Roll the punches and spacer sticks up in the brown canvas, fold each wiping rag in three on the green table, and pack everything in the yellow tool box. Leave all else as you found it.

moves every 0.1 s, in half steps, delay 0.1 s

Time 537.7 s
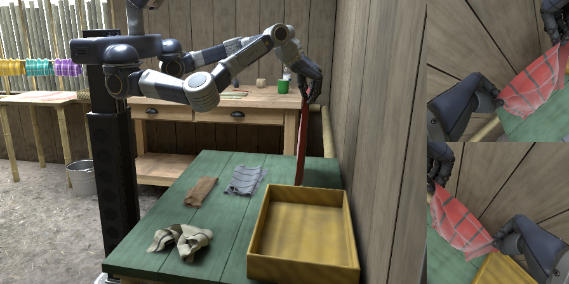C518 R575564553500600505600500494000t517544624i521554626m505548626r487547622l472549609e487549518 L589566603497600495411500546000t515460625i521447626m503450625r488453622l472451609e521529681

R509498495 L511504498
R503498497
L500498500
L497498500
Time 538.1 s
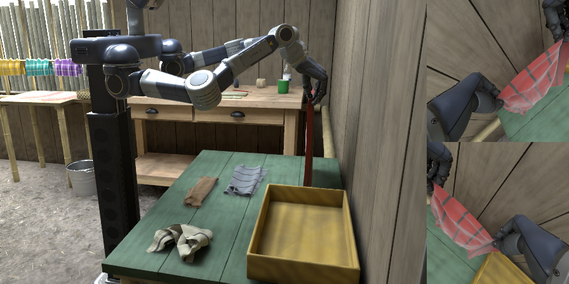C518 R578564551500600505600500494000t517544624i521554626m505548626r487547622l472549609e488548520 L592567603497600495411500546000t515460625i521447626m503450625r488453622l472451609e522530679

hold
hold
hold
hold
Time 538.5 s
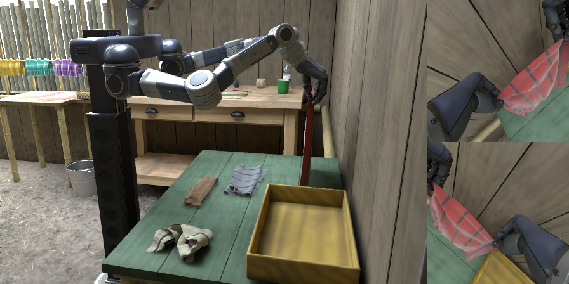C518 R578564551500600505600500494000t517544624i521554626m505548626r487547622l472549609e488548520 L592567603497600495411500546000t515460625i521447626m503450625r488453622l472451609e522530679

hold
hold
hold
hold
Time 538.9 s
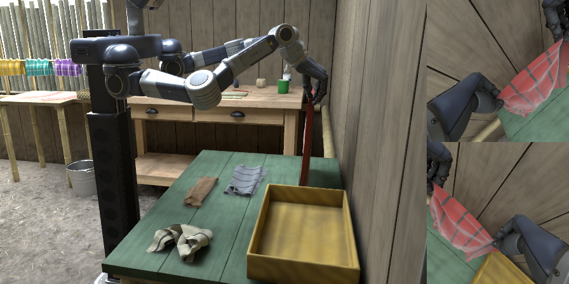C518 R578564551500600505600500494000t517544624i521554626m505548626r487547622l472549609e488548520 L592567603497600495411500546000t515460625i521447626m503450625r488453622l472451609e522530679

hold
hold
hold
hold
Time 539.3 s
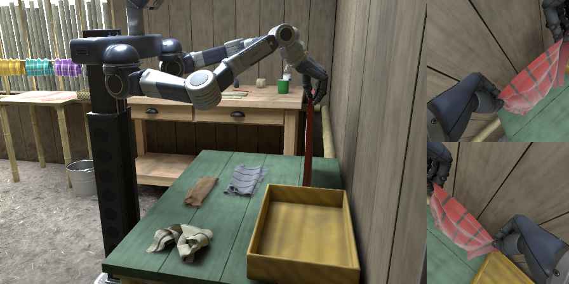C518 R578564551500600505600500494000t517544624i521554626m505548626r487547622l472549609e488548520 L592567603497600495411500546000t515460625i521447626m503450625r488453622l472451609e522530679

hold
hold
hold
hold
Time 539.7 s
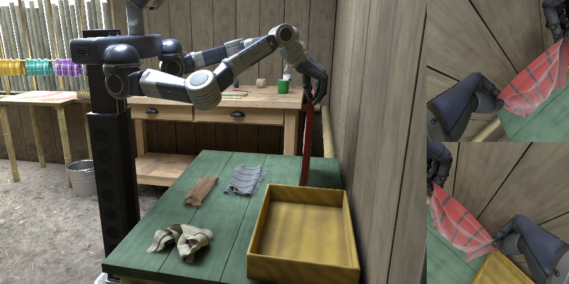C518 R578564551500600505600500494000t517544624i521554626m505548626r487547622l472549609e488548520 L592567603497600495411500546000t515460625i521447626m503450625r488453622l472451609e522530679

hold
hold
hold
hold
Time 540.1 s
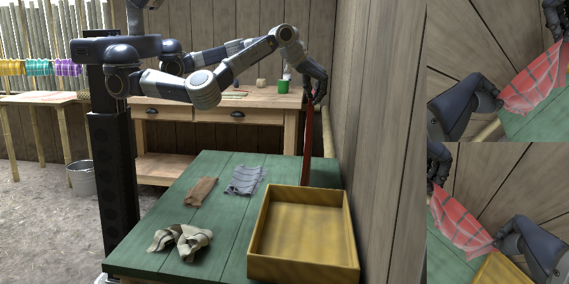C518 R578564551500600505600500494000t517544624i521554626m505548626r487547622l472549609e488548520 L592567603497600495411500546000t515460625i521447626m503450625r488453622l472451609e522530679

hold
hold
hold
hold
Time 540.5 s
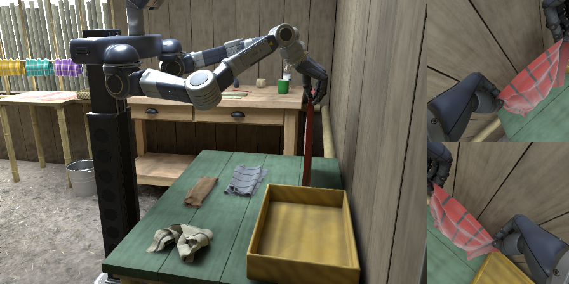C518 R578564551500600505600500494000t517544624i521554626m505548626r487547622l472549609e488548520 L592567603497600495411500546000t515460625i521447626m503450625r488453622l472451609e522530679

hold
hold
hold
hold
